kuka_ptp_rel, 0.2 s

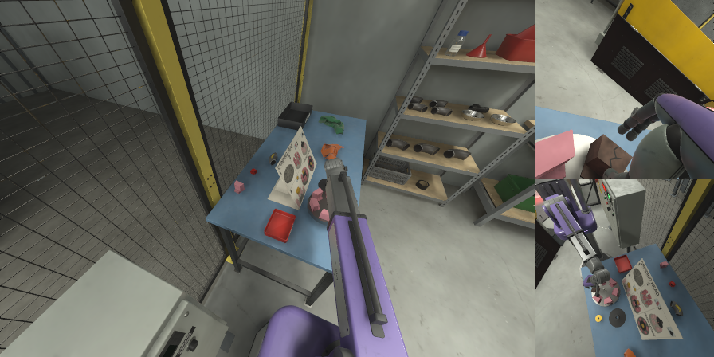R joints -14 87 162 -28 -111 129, 633 52 117, 1 0 -100, -49 -87 0, 45, tips 15 17 122, 23 78 123, 7 77 123, -8 32 78, -18 32 71. Torso joints 705. Base. Camera 30 202 837, 64 26 -72, 38 -92 0

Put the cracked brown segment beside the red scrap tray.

PTP_REL {A1 0.08, A2 -1.76, A3 1.1, A4 0.46, A5 1.17, A6 1.10}
GRIP(45.4)
